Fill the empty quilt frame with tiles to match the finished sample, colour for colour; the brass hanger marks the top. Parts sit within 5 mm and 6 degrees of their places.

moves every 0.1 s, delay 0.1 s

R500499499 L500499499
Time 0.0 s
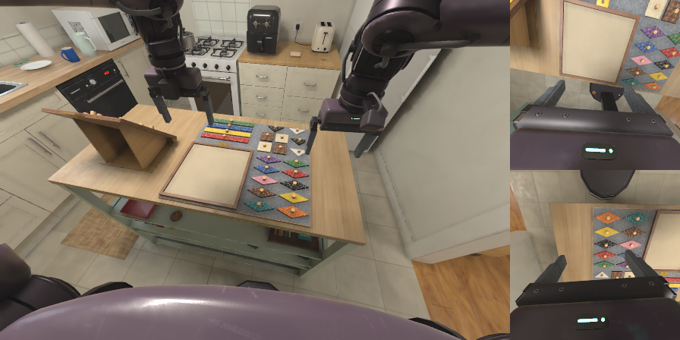C551 R545576325500600500401500511110e592497265 L453570349500600500599500490110e414496283 E506551

R500498499 L500498498
R500493498e498494502 L500493498e502494502
R500487498e499487502 L500486499e502487503
R500481498e499482503 L500480498e503482503
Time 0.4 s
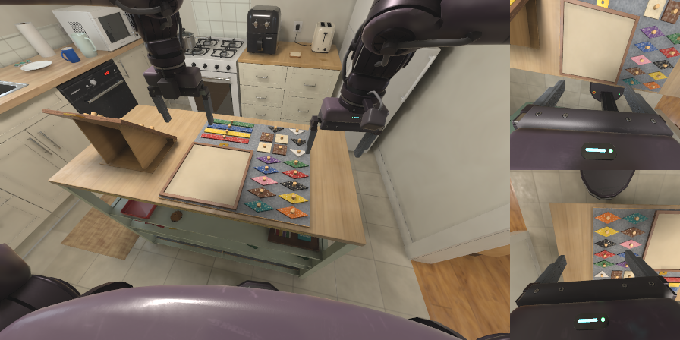C551 R545576325500600500401500511110e592498264 L453570349500600500599500490110e414497283 E506551

R500476498e498480502 L500476498e504480502
R500475499e497479501 L500475499e505479502
R500478499e497479502 L500478499e504480502
R500480499e498480503 L500480499e502481503
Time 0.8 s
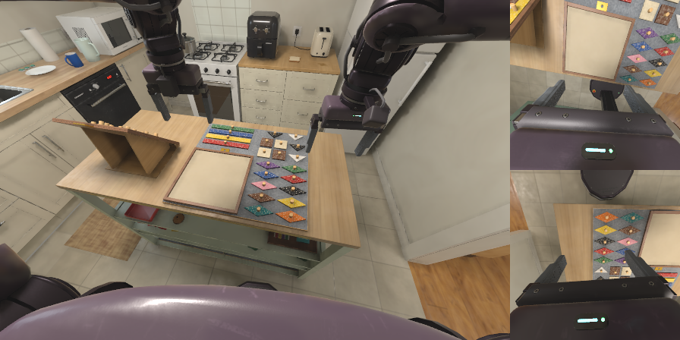C551 R545575325500600500401500511110e591498264 L453568349500600500599500490110e415497283 E506551

R500478499e498480502 L500478499e503480502
R500479499e498481502 L500479498e503481502
R500480498e498481502 L500480498e502482502
R500480498e499481502 L500481498e502481503
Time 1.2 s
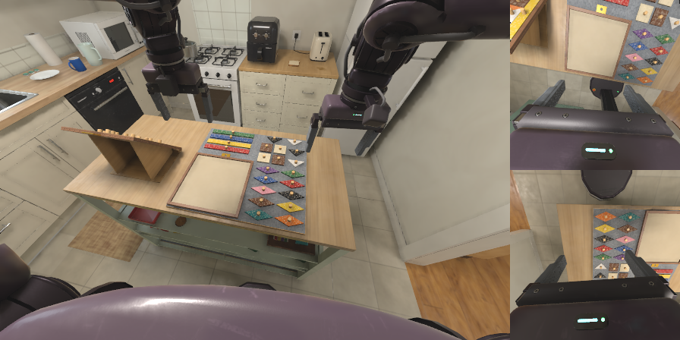C551 R545574325500600500401500511110e591498264 L453568349500600500599500490110e415496283 E506551

R500480498e499480503 L500480499e503481503
R500480499e498480503 L500480499e503481503
R500480499e498481503 L501480498e503481503
R500480499e499481503 L500480498e503481503
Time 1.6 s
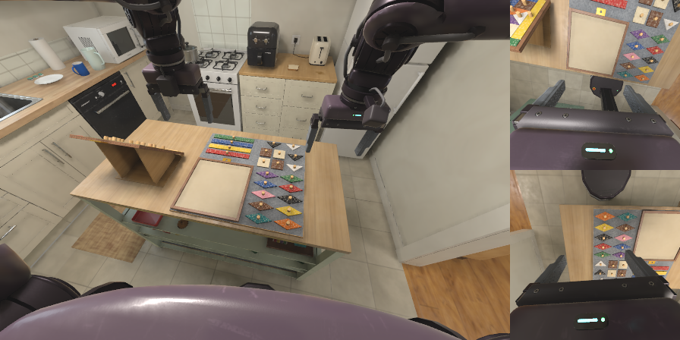C551 R545574325500600500401500511110e591498264 L453568349500600500599500490110e415497283 E506551

R500480498e499481502 L500480498e502481503
R500483498e499481503 L500482498e501482503
R500488498e500484504 L500488498e501485504
L500495499
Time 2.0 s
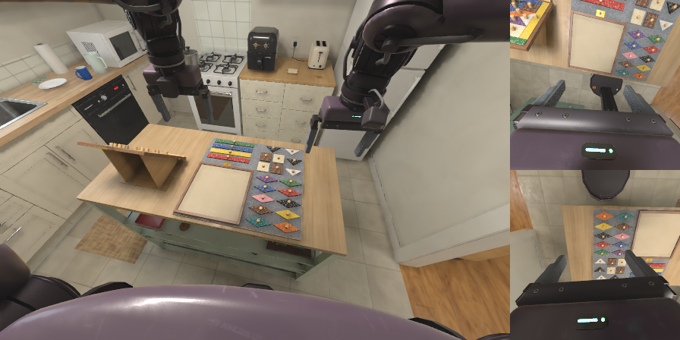C551 R545575325500600500401500511110e592498264 L453569349500600500599500490110e414497283 E506551

hold
hold
hold
hold
